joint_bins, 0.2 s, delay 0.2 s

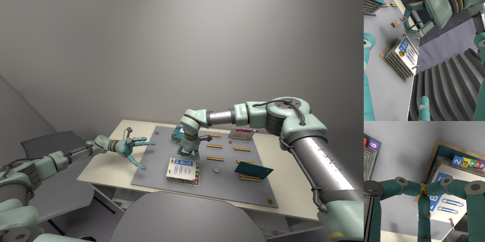R joints 92 7 -109 94 -114 84 74, 459 26 83, 0 0 -100, -98 21 0, 11, tips 0 -14 132, 12 7 132, -12 7 132. L joints 39 60 -65 80 -38 86 -141, 426 231 131, 0 -100 0, 0 0 100, 142, tips 0 82 146, 70 -40 147, -71 -41 147. Torso joints 367. Base. Camera 109 15 629, 74 11 -67, 15 -99 0

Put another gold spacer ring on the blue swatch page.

126 114 133 132 124 135 160 0 128 128 128 128 128 128 128 128 128 128 128 128 128 128 128 128 255 128 128 128 128 128 128 128 128 128 128 128 128 128
